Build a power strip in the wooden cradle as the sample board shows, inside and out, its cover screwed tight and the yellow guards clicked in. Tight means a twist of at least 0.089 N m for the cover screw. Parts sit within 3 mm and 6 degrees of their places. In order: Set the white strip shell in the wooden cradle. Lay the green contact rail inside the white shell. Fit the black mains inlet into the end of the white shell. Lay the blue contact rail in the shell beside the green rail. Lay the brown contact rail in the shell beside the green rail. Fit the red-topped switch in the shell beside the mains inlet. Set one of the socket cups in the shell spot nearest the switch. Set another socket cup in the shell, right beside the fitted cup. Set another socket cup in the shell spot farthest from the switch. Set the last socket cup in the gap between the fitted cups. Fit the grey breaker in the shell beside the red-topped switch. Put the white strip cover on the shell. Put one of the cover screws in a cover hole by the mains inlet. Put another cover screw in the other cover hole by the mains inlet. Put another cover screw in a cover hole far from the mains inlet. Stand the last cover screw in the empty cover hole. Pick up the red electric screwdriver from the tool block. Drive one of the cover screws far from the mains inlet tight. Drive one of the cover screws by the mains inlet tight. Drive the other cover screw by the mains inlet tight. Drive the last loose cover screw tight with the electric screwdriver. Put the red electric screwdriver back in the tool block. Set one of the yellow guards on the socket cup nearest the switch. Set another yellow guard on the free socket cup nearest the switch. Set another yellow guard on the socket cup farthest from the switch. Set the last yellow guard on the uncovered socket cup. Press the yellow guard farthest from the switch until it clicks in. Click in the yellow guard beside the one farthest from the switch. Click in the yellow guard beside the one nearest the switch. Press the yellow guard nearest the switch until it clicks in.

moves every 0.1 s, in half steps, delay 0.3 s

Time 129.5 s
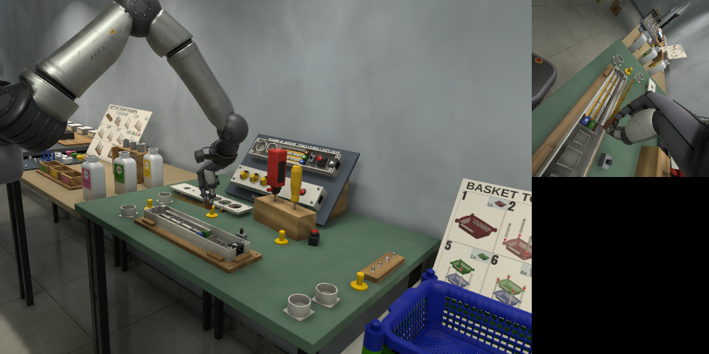C515 R469576478506600493436509576004t513528604i513553605m506537553r492536547e437475451

hold
Rt502512496r500501500
hold
hold
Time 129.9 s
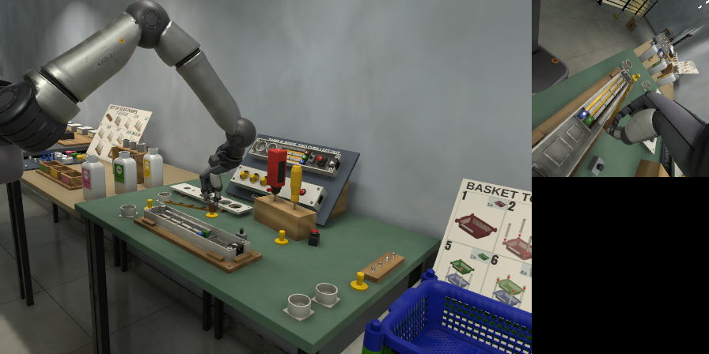C515 R470579481508600494425510566004t513528604i513553605m506537553r492536547e439479454

hold
hold
hold
R497510501498496499500
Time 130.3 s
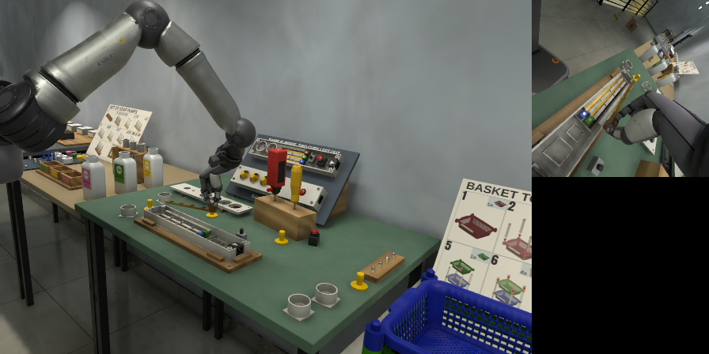C515 R470579481508600494425510565004t513528604i513553605m506537553r492536547e439479454

R497522503496492498500
R497532503496492498500
R497532503
R497526501
R498518499
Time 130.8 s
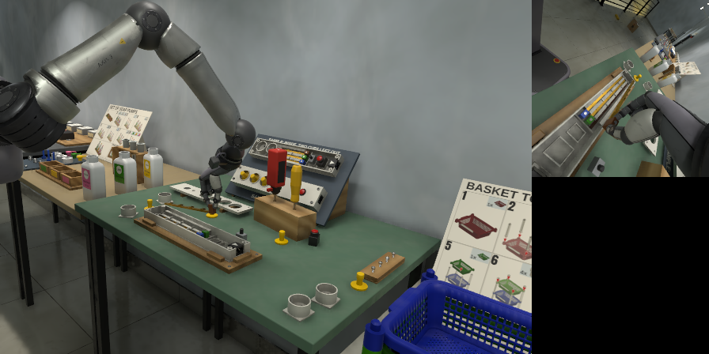C515 R470580481508599493424511564004t513528604i513553605m506537553r492536547e440480455

R498510499500502500500
R497504501500504500500
R497502501500508500500
R497500501500510500500
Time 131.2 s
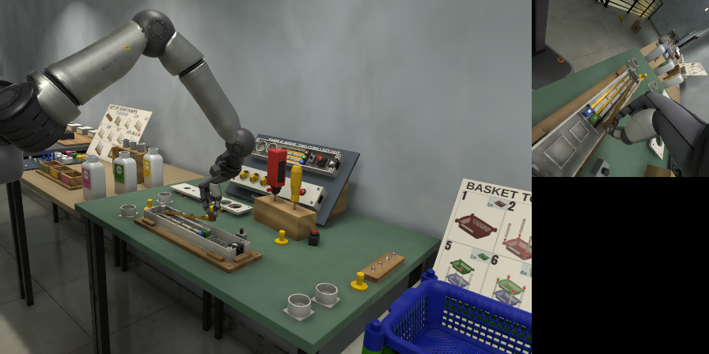C515 R470585481509599492423512562004t513528604i513553605m506537553r492536547e441483456

R498500499500510500500
R498502499500508500500
R498506499500502500500
R497508501500498500500
